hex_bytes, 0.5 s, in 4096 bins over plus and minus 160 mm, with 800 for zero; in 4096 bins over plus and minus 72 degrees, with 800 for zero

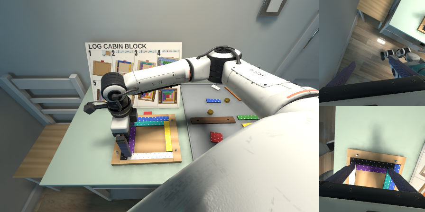R -117 490 275, 0 100 0, -4 0 100, 127. L -439 216 -149, 0 100 0, 82 0 57, 128. Base. Head -34 48. Camera 523, 0 74 67, 100 0 0

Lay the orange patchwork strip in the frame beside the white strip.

6AD8A060F7FF80186C176800800800800800800000800800800800800
